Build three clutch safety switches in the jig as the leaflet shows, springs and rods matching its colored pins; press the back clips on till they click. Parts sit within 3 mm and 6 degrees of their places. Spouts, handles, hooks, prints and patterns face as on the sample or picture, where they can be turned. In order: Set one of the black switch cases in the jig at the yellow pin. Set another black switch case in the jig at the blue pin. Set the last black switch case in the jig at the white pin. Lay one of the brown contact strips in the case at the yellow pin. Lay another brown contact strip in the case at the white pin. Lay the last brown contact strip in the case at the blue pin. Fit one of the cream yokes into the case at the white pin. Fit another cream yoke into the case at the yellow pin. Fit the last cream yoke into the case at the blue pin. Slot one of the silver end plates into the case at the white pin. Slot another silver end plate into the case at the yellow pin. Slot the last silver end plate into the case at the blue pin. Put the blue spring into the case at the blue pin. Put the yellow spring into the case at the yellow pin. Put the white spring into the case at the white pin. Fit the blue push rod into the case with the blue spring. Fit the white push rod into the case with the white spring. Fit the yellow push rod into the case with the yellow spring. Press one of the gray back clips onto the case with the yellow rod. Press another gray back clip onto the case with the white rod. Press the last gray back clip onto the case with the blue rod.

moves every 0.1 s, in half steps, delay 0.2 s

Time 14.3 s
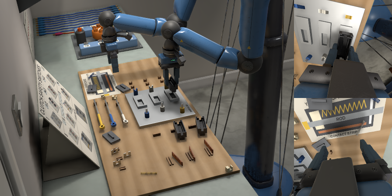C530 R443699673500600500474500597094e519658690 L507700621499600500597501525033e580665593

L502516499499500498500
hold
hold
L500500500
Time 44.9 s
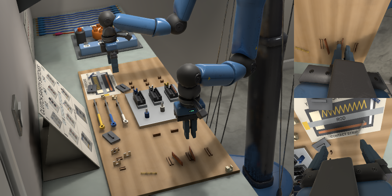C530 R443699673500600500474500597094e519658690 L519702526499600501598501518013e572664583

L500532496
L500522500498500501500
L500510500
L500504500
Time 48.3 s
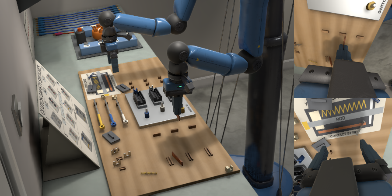C530 R443699673500600500474500597094e519658690 L508695565493600497597507522002e581665593

L464500627505496501500
L464500627
L463502625504498500500
L467506616505498497500
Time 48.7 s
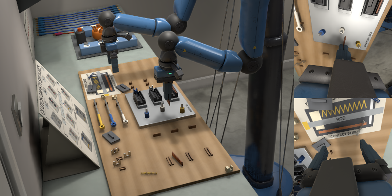C530 R443699673500600500474500597094e519658690 L500695593493600499597507524002e579665593

L472510601504498495500
L477516574502498492500
L484520547499498491500
L493518523
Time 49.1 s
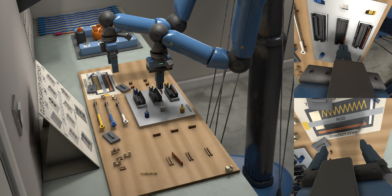C530 R443699673500600500474500597094e519658690 L494698616498600500597502526002e569664596

L499512505501500497500
L500506500
hold
L500500500
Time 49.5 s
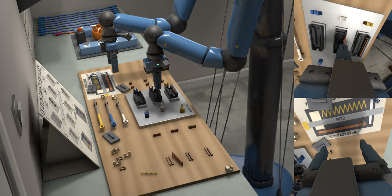C530 R443699673500600500474500597094e519658690 L493700618500600500597500526002e567664597

hold
L500500500500500500509
L500502500
L500504500
L500506500
L500508500501500502509
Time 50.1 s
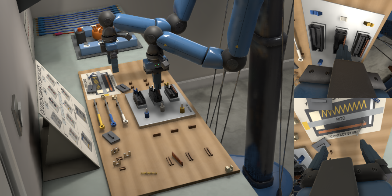C530 R443699673500600500474500597094e519658690 L493701618500600500597500526002e567664597

L500510500501500502509
L501508502501500502509
L503508501499500503509
L502510499499500505509
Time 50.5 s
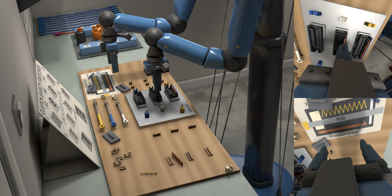C530 R443699673500600500474500597094e519658690 L493703618499600500597501526002e568664596

L500508500499500505509
L500504500498500504509
L500502500499500503509
L500500500501500502509
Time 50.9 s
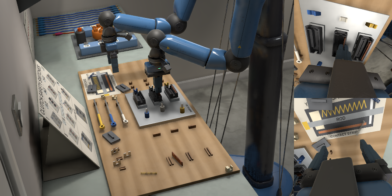C530 R443699673500600500474500597094e519658690 L493704618496600499597504526003e570664596

L500500500500500500509
hold
L500498500500500500510
hold
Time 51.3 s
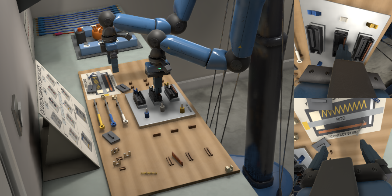C530 R443699673500600500474500597094e519658690 L493705618495600499597505526009e570664596

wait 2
L501498502
L501492502
L501484497
L502474487
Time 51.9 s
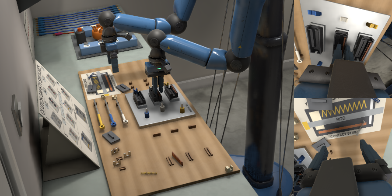C530 R443699673500600500474500597094e519658690 L493704618495600499597505526013e570664596

L504470472500498500500
L508476444499496498500
L512486416499494498500
L514498391499494498500
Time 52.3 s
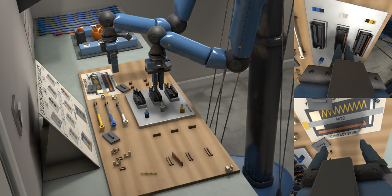C530 R443699674500600500474500597094e519658690 L494699613495600499596505527013e571664595

L516506379501494497500
L517510373501492497500
L519512372499492498500
L518512370499492498500
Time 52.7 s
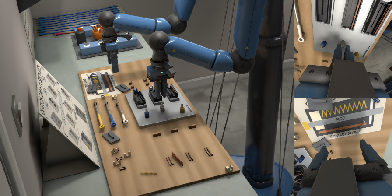C530 R443699673500600500474500597094e519658690 L497699585497600500595503532013e575664592

L516510371499492498500
L516510371497492499500
L516510371497492499500
L516510371499492498500
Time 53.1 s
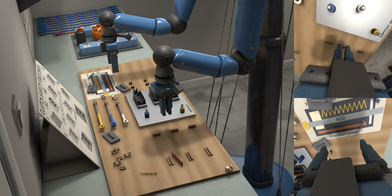C530 R443699673500600500474500597094e519658690 L500701561498600500593502537013e572664589

L517510373499492498500
L515514381499492498500
L513518397499494498500
L510522424499496498500
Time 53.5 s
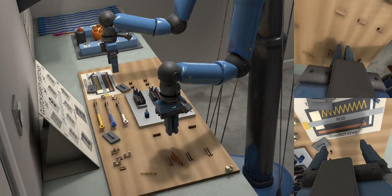C530 R443699673500600500474500597094e519658690 L504703533499600500590501543013e565662580

L506524452
L501520478
L499512494
L500506500
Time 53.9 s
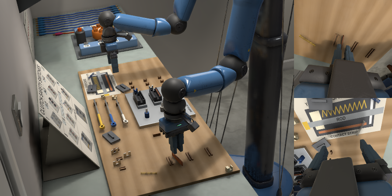C530 R443699673500600500474500597094e519658690 L506708518500600501589500545013e562661574

hold
hold
hold
L500502500
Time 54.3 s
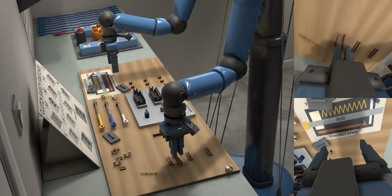C530 R443699673500600500474500597094e519658690 L506710518500600500589500545013e562661574

L500506500
L501512502
L501514502
L500512500
L500508500500498500488
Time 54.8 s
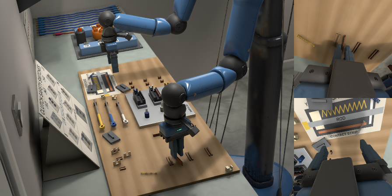C530 R443699673500600500474500597094e519658690 L506712518500600500589500545013e562661574

L500504500
hold
hold
hold
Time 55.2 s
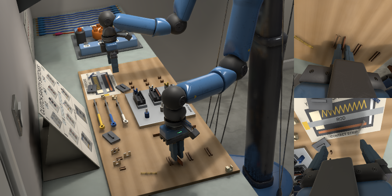C530 R443699673500600500474500597094e519658690 L506713518500600500589500546002e562661574

hold
L500496500
L500490500
L500482500
L500468500
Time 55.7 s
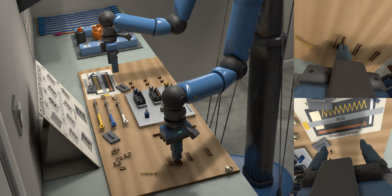C530 R443699673500600500474500597094e519658690 L506713518500600500589500546002e562661574

L501452502
L500442507
L496442516500502500500
L487454540498504501500
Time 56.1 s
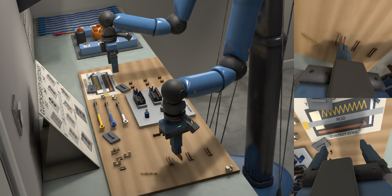C530 R443699673500600500474500597094e519658690 L506704518500600500589500546002e561661574

L478468569498504504500
L471482596496506505500
L464492615498508504500
L460500624499508503500
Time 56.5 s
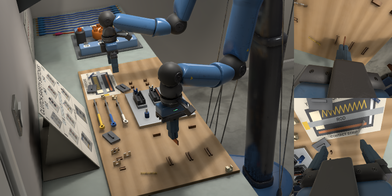C530 R443699673500600500474500597094e519658690 L501695533497600498590503543002e563662580

L458502625502508503500
L460502624502508503500
L460500624503508501500
L459500627504508500500
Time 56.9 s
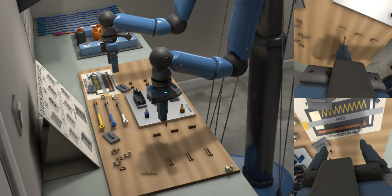C530 R443699674500600500474500597094e519658690 L494695557495600497593505537002e566663588

L459500627504508500500
L459500627502508499500
L458500625503508498500
L462506616503508493500
